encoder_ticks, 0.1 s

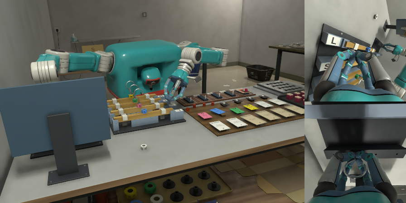R joints 90 77 -83 48 104 -92 -44, 533 -599 875, 0 1 -100, 83 55 1, 7, tips 0 -10 123, 9 0 124, 0 10 124, -11 0 123. L joints 95 20 -62 75 -94 55 45, 535 -151 916, 21 -68 -71, 82 -27 50, 1, tips 0 7 124, 7 0 122, 0 -7 122, -8 0 123. Torso joints 284. Base. Camera 1358 -677 1241, -83 45 -33, 49 87 -4
3068,2929,1101,2595,3232,1006,1549,7,0,-10,123,9,0,124,0,10,124,-11,0,123,3124,2277,1347,2898,980,2679,2558,1,0,7,124,7,0,122,0,-7,122,-8,0,123,284,0,0,2048

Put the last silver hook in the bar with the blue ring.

3068,2929,1101,2595,3232,1006,1549,0,0,-6,123,3,0,123,0,4,123,-5,0,123,3124,2277,1347,2898,980,2679,2558,0,0,4,122,4,0,121,0,-4,121,-3,0,120,284,0,0,2048
